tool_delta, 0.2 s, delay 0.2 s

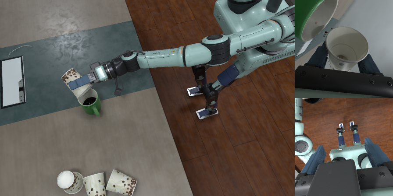R 145 496 688, 0 100 0, -28 0 96, 94. L -259 755 424, -91 15 -37, 6 -87 -50, 65. Camera 1662, 0 90 44, 100 -1 0

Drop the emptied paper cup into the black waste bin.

R500500500 L491500501500500519499
